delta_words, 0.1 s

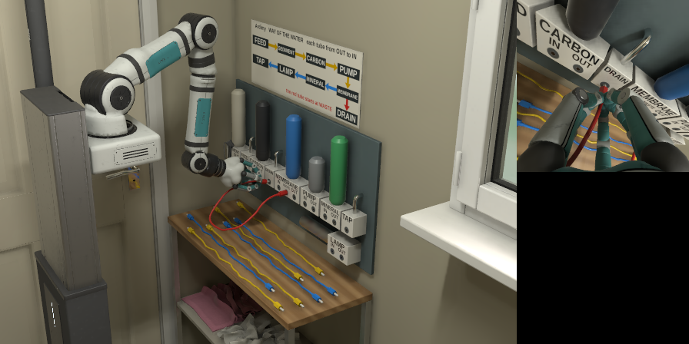R -9 940 2225, 78 45 44, 35 27 -90, 3, tips 0 -7 144, 7 -1 143, 4 8 145, -6 11 146, -10 -7 146. Base. Camera 1956, 0 38 93, 100 1 0

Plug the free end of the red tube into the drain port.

R right 2 tipaway 0 open 21t500519486i475507479m484474475r519472473l530515473 B500500500
